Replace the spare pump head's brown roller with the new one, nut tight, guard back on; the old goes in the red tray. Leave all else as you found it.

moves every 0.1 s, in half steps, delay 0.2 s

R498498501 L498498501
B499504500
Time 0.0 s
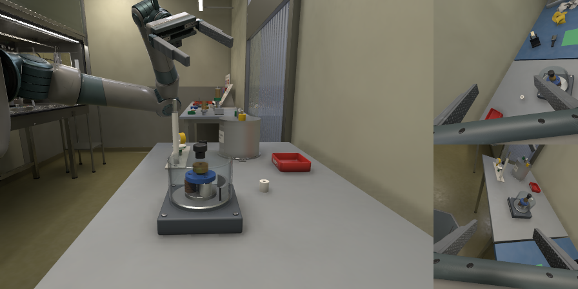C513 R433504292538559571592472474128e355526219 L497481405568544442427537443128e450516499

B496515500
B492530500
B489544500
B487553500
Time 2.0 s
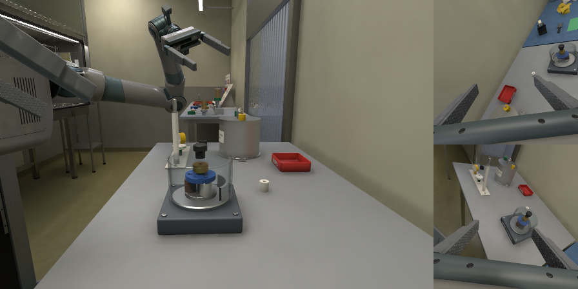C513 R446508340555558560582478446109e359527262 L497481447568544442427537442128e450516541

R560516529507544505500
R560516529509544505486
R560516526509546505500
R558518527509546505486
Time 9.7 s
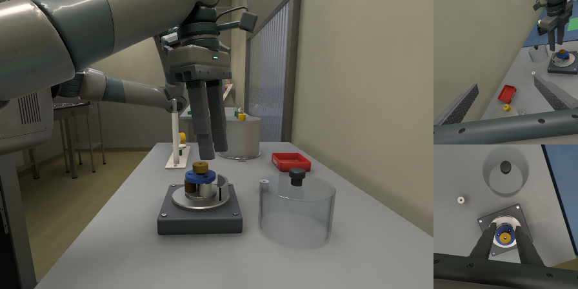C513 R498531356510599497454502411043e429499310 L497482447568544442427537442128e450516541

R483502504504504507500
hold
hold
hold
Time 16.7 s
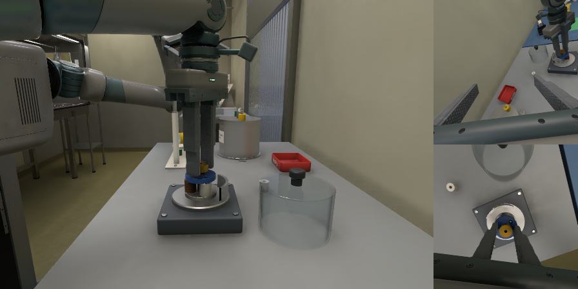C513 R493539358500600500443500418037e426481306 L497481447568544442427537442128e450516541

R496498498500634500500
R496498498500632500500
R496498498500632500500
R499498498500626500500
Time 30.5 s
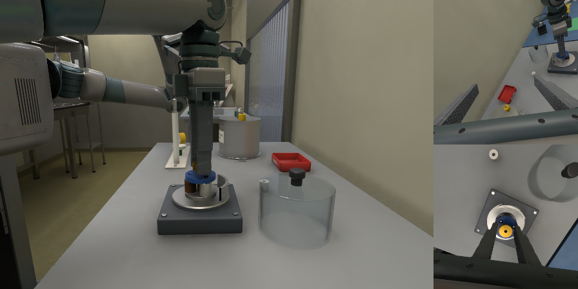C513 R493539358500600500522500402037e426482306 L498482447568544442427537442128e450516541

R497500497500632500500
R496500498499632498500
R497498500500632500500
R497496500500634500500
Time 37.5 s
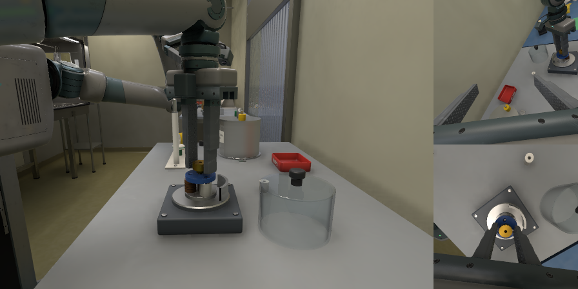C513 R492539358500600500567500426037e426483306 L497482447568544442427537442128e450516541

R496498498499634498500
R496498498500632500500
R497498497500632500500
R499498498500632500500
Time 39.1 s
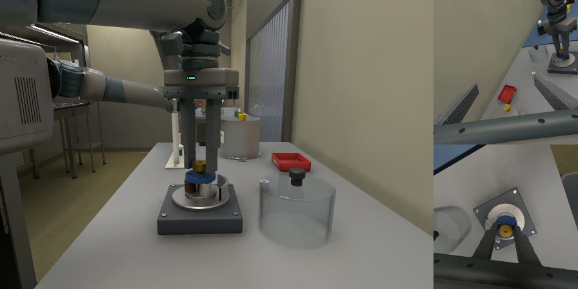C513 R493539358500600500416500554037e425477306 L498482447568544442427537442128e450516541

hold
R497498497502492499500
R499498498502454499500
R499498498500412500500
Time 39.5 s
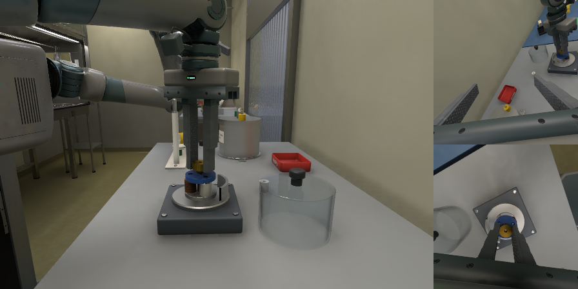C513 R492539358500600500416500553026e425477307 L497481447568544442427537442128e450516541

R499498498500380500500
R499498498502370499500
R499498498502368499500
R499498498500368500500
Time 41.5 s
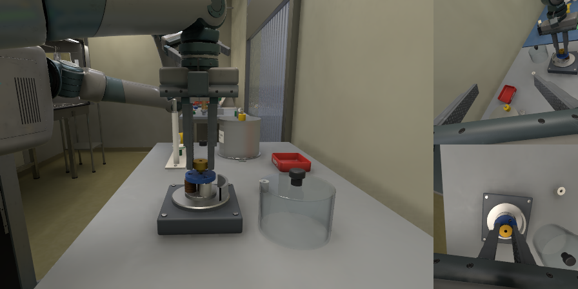C513 R493538358500600500600500509026e426484306 L497481447568544442427537442128e450516541

hold
hold
hold
R497472500500508500500
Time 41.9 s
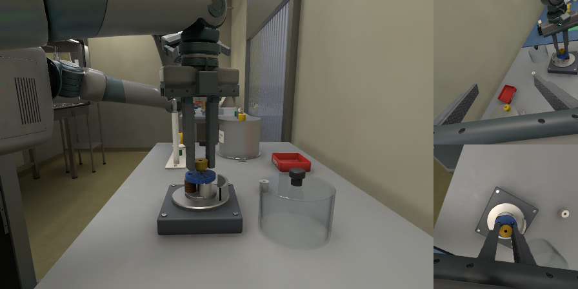C513 R492538358500600500593500537026e426484306 L498481447568544442427537442128e450516541

R494446499500516500500
R486434499500526500500e494456502
R472442497500536500500e485448491
R458466496500542500500e477454478
R447488495500544500500e475474469
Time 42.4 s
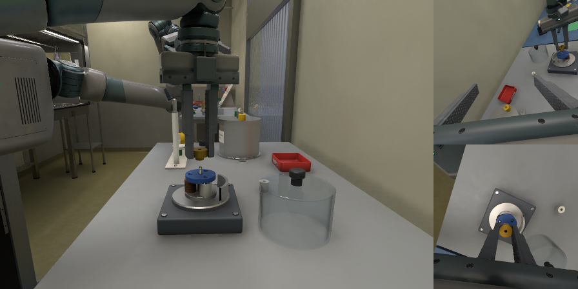C513 R492531358499600500596501529026e426480307 L498482447568544442427537442128e450516541

R442510496500544500500e476498465
R443524497500544500500e476508465
R446532498501544502500
R449536498501544502500
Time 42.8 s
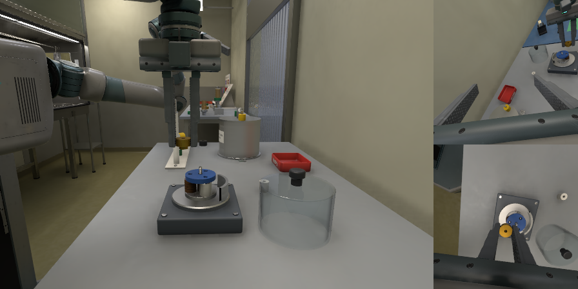C513 R484528358500600500600500503026e421474301 L497481447568544442427537442128e450515541

R453538497501544502500
R453542497500544500500
R458544496500544500500
R459546497500544500500
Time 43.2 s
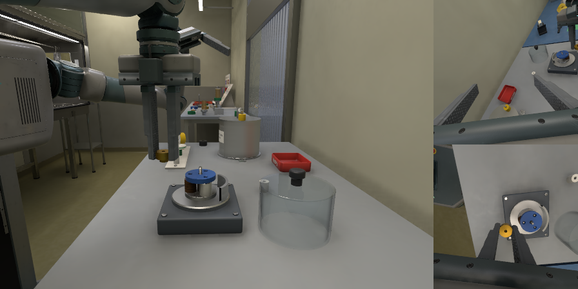C513 R475534358500600500597500476026e417476296 L497481447568544442427537442128e450516541

R462548498500544500500
R465550498500544500500
R469552497500544500500
R475552498500544500500
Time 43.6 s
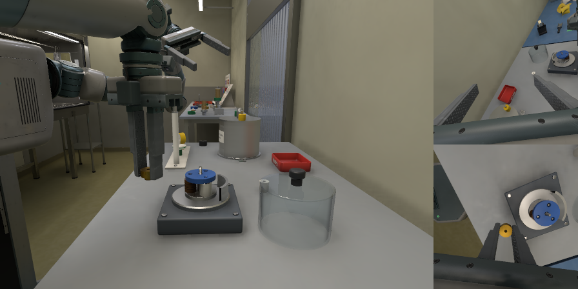C513 R468543357500600500587500450026e415480291 L497481447568544442427537442128e450516541

R479552499500542500500
R484548500500538500500
R490540500500526500500
R494532499502514499500
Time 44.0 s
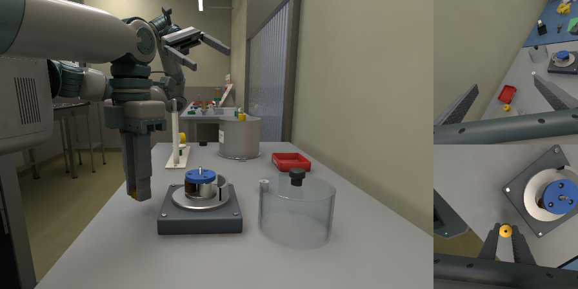C513 R463553357500600500570500428026e413485289 L497481447568544442427537442128e450516541

R497520500502506499500
R499508498500502500517
hold
R499498498500500500500
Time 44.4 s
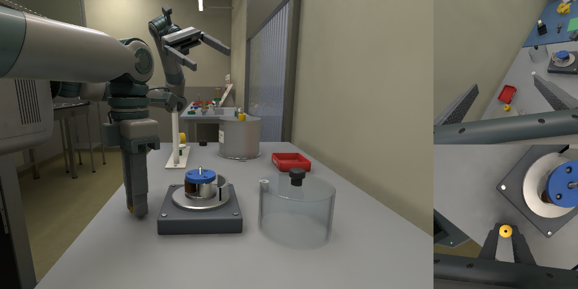C513 R462559357500600500560500420026e413489288 L498482447568544442427537442128e450516541

hold
hold
hold
R501484502504506489500
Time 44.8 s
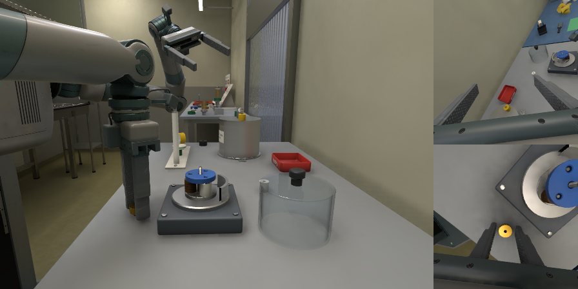C513 R462559357500600500560500420043e413489288 L498482447568544442427537442128e450516541

R507468502508514478500e475484476
R511454501511520470500
R515450503512524467506
R523450502513524466500
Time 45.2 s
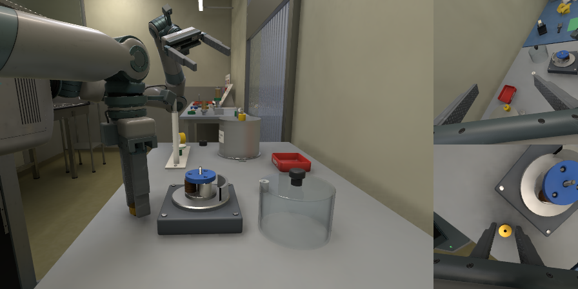C513 R463557357505600502557498418043e411488286 L498482447568544442427537442128e450516541

R528452503513524466507
R534454500513524466500
R537456501512524464508
R543458501512524464500
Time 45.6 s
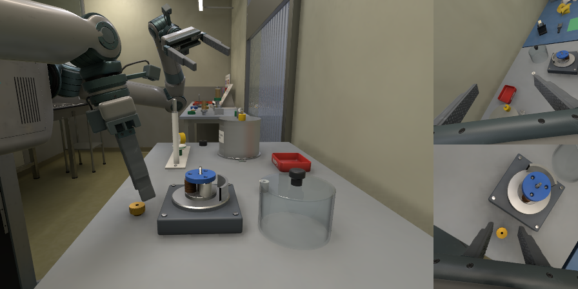C513 R467549358527596507544494410056e405485281 L497481447568544442427537442128e450516541

R545462502512524464507
R548466502512524464500
R550470501514524463504
R551470499514524463500e502524499
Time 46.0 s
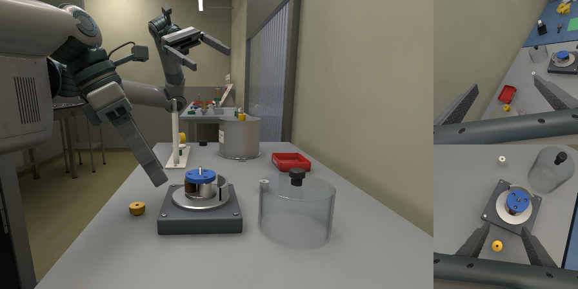C513 R475541358548587508528493404071e402486278 L497481447568544442427537442128e450516541

R551472499512524464500e507524505
R544478500510522468500e512524508
R537484501510518474500
R524488501506510482500
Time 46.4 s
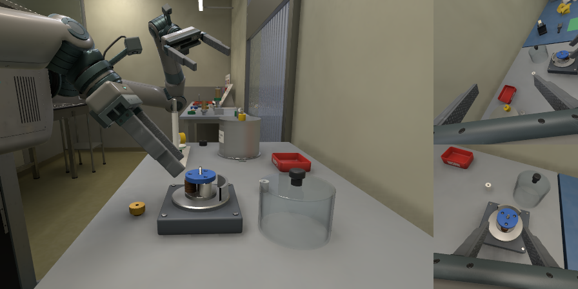C513 R484536358567574506512497401075e402490278 L497481447568544442427537442128e450515541

R510496500
hold
hold
hold
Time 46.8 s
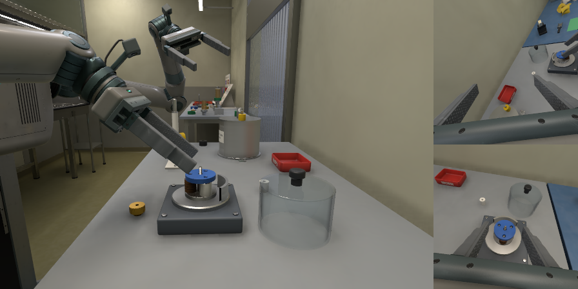C513 R490534358576565503504500400075e403493279 L497481447568544442427537442128e450516541

R508512501500500500497
R518526500
R524532501
R523528499502500499500
R514516501
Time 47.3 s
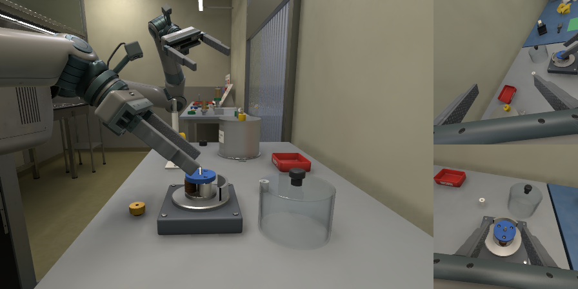C513 R491536358576565503504500400072e404495279 L497481447568544442427537442128e450516541

hold
hold
R497498500500500500460
R497498500500500500460
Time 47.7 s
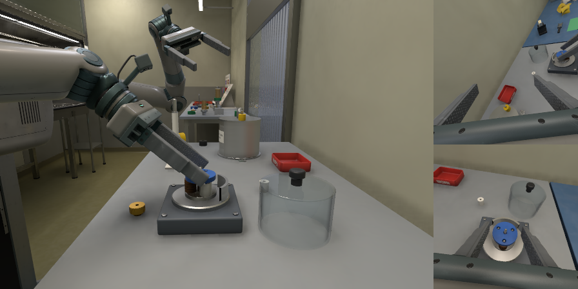C513 R495540358576565504504500400072e405498280 L498482447568544442427537442128e450516541

R497498500500500500460
R499498498500500500490
R499498498500500500490
R499498498500500500490
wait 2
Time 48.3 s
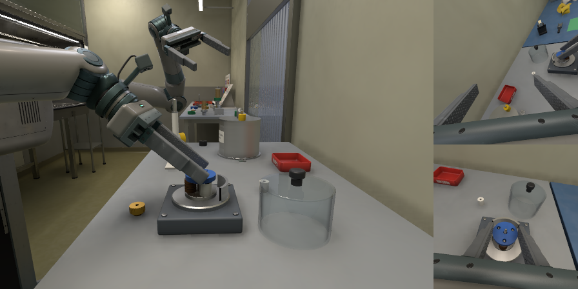C513 R495540358576565504504500400055e405498280 L497481447568544442427537442128e450516541

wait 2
R497466500
R497434500e503458503
R496408508e508438509
R495412522
R496458552500498500500
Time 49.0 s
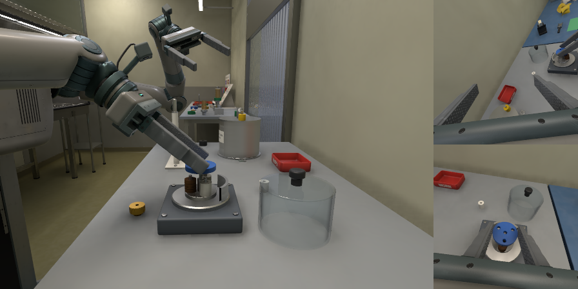C513 R495534358576565503504500400055e405495280 L498481447568544442427537442128e450516541

R495508579500496500500
R495550598500494500500
R494564600499494498500e563540564
R492570597499494498500e559544568
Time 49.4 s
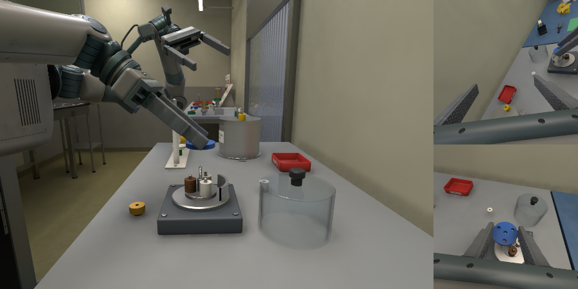C513 R494528368576565504506500400055e410489285 L497481447568544442427537442128e451516541

R492572594502494499500e552550566
R491578590502494499500e546560566
R493580583502494499500e541558565
R493576568500494500500
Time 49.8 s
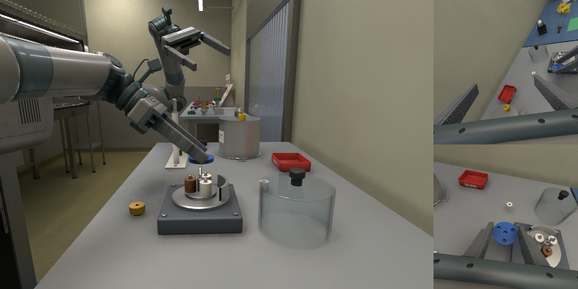C513 R494541386576565507509500400055e421496297 L497482447568544442427537442128e450515541

R495564548
R496548527500496500500
R496534511
R497518503
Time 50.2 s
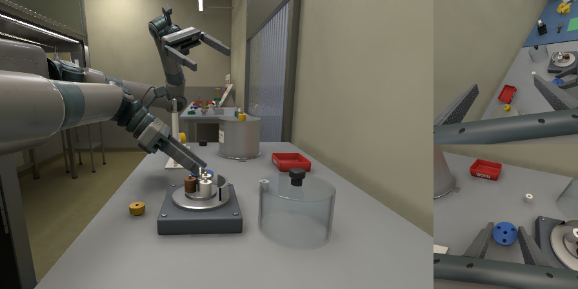C513 R493555397576565509512500401055e427506307 L498482447568544442427537442128e450516541

R497508500500500500516
hold
hold
hold
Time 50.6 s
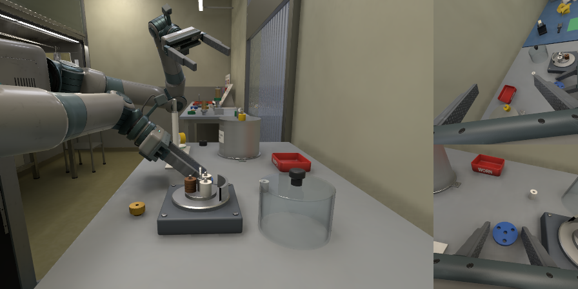C513 R493558398576565510513500401071e427510309 L497481447568544442427537442128e450516541

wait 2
R497462490502502499500
R494428477502502496495e492458478
R485408447501504492500e478446454
R477418418501506492487e457452426
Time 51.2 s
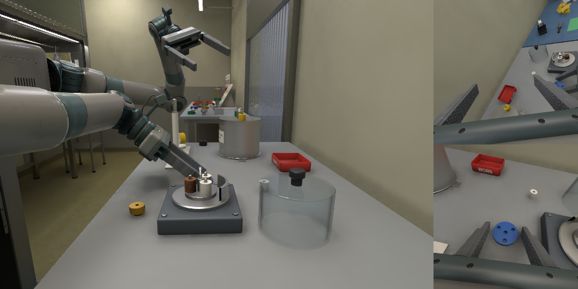C513 R493557398576565510513500401071e427509308 L498482447568544442427537442128e450516541

R472432394501506489500e439466413
R470444382501506489487e423474400
R467456377501506489500e413486403
R468468379501508489500e407496406
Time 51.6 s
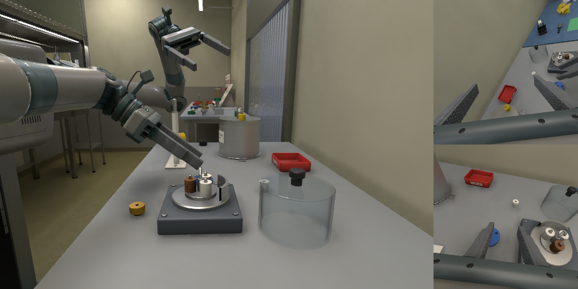C513 R490542386579561508510500400053e421501297 L497482447568544442427537442128e450516541

R471486392501508492500e411504417
R474502412501506492500e424514439
R484508446
hold
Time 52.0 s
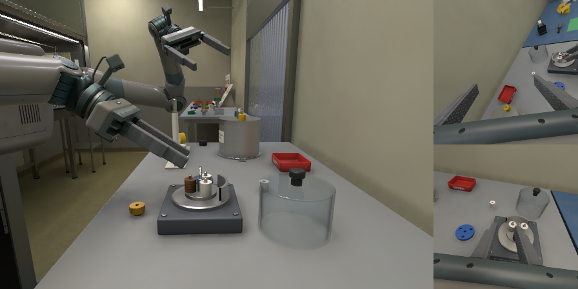C513 R484536365583555505505501400040e405499280 L497481447568544442427537442128e450516541

hold
hold
hold
R513516500500500500497
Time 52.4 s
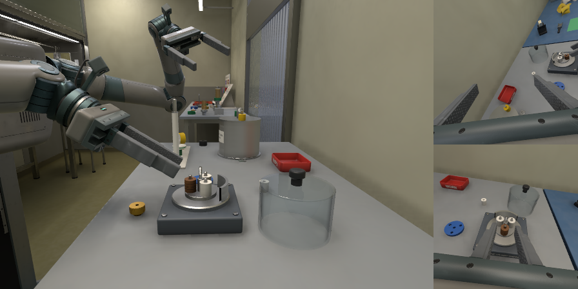C513 R483538358585553504504501400040e398500275 L497481447568544442427537442128e450515541

R528536500
R534546500
R530538501
R516520500499500498500
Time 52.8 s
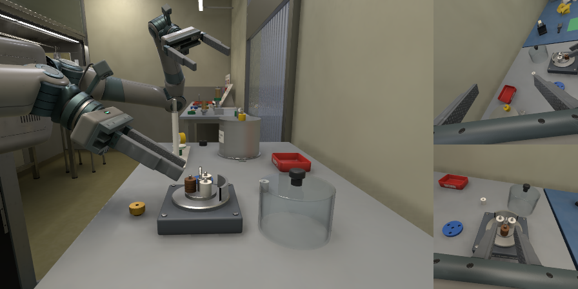C513 R485540358585553504504500400037e399502276 L497481447568544442427537442128e450515541

hold
hold
R497498500500500500463
hold
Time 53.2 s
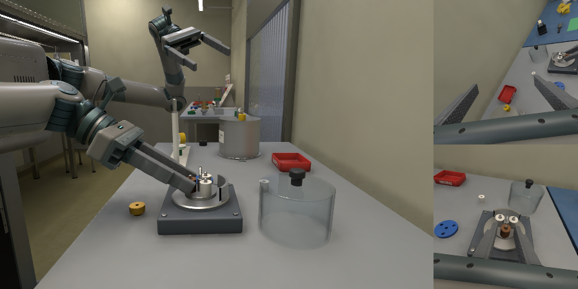C513 R489546358585553504504500400037e400506277 L498482447568544442427537442128e450515541

hold
hold
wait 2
R500462500e506470501
R500426500e505448496
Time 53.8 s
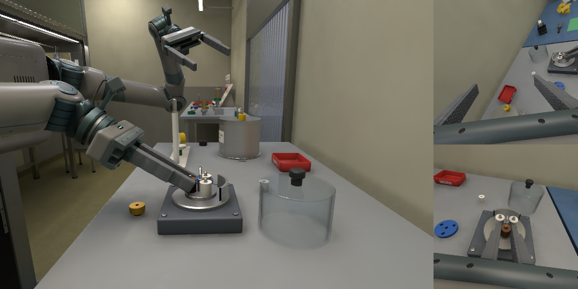C513 R489546358585553504504500400020e400506277 L497481447568544442427537442128e450515541

R501388502500498500500e506422498
R506378508e508418504
R527390532500494500500
R551414559500492500500
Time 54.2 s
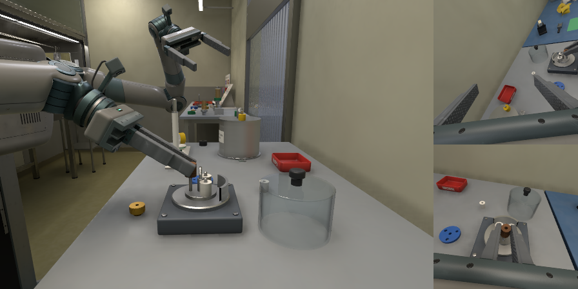C513 R489535358585553504505500400021e401498277 L497482447568544442427537442128e450516541

R573450582500492500500
R583478592499492498500e579486577
R587502597499490498500e577504581
R586514595500490497500e573512585
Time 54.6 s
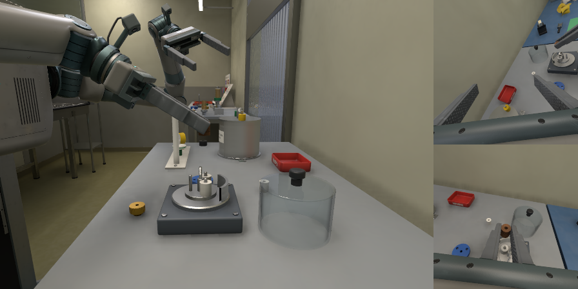C513 R497519367584554507508500400020e408488284 L497481447568544442427537442128e450516541

R586526595502490499500e567520585
R586532592502492499500
R585536591502492499500
R583540592500490497500
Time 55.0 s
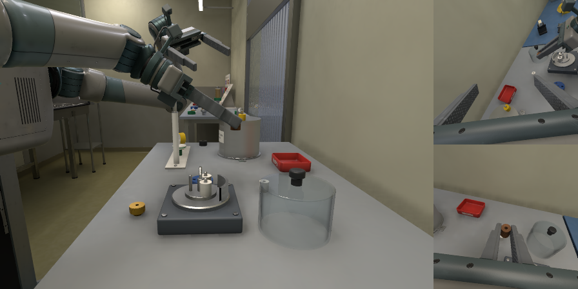C513 R513521384583554512514500401020e422488299 L498482447568544442427537442128e450516541

R582542590500490497500e550536596
R582546590500490497500e546530597
R581548589500492497500
R581550589502492499500
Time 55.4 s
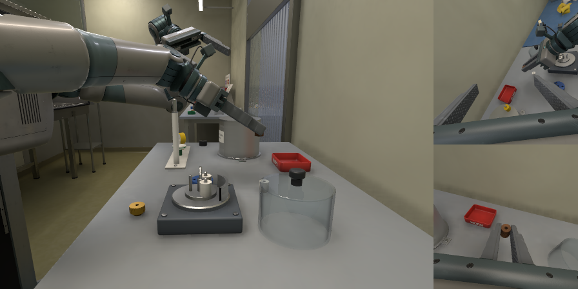C513 R529528401583554516520500402020e432493315 L498482447568544442427537442128e450515541

R581552589500490500500
R580552585499490498500
R571548577500492497500
R556540562500494497500e514528602
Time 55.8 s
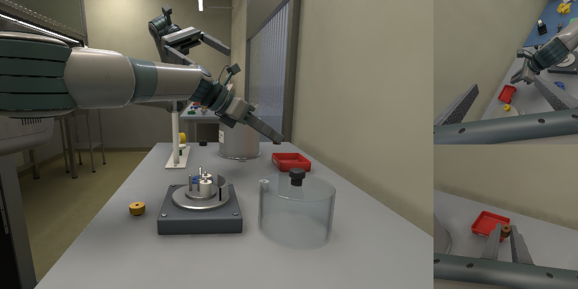C513 R545537417582554521525500403020e439499334 L498482447568544442427537442128e451516541

R533524537e506516567
R514510514e502506534
Re502502512
hold
